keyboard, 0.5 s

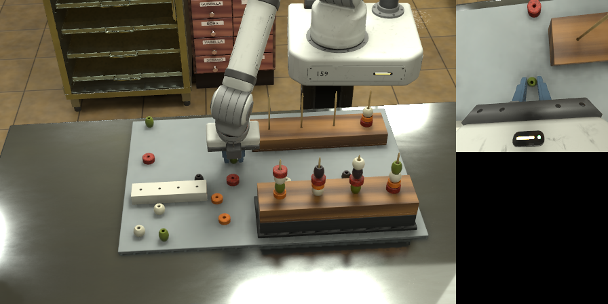R -27 1003 1143, -1 93 38, 100 0 4, 21. Camera 1930, -3 65 76, 100 4 0

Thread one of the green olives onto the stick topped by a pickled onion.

> d7 r14 w2 x3
